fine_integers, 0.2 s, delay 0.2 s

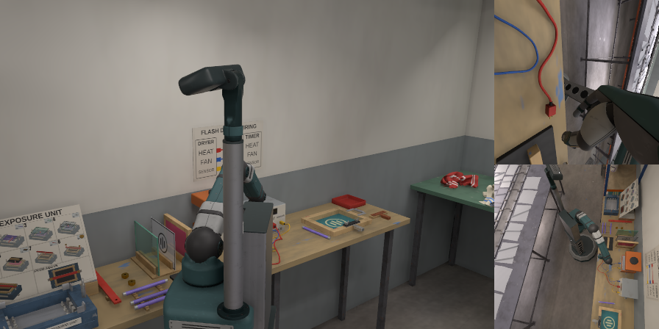R 18 -473 106, 66 35 -66, -72 53 -44, 20, tips 15 22 124, 16 72 125, 6 44 74. Base. Camera -243 1248 936, 13 -96 -26, -99 -14 1
1832,-47263,10625,-12144,19443,-719,2028,1543,2232,12403,1556,7163,12523,607,4356,7400,0,0,0

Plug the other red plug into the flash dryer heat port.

272,-48071,7777,-8853,20709,1791,2009,1534,2210,12403,1497,7134,12518,611,4326,7375,-2,0,-1
